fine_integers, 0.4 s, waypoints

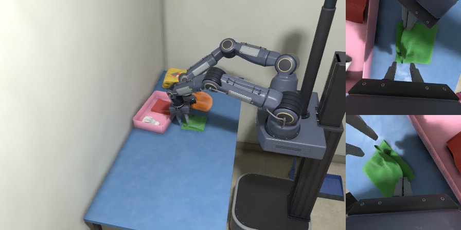R 572 -115 24, -21 25 -95, 77 -55 -31, 2. L 580 1 62, -18 -14 -97, -98 -4 18, 36. Base. Camera 223 1352 1159, 24 -76 -60, -96 -27 -3
57244,-11474,2374,-25144,-12740,1020,173,57998,115,6191,21152,-20086,-463,3640,0,0,0

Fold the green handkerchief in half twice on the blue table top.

57245,-11480,2373,-25149,-12742,1018,47,57418,307,7149,21342,-20393,-340,3940,0,-3,0
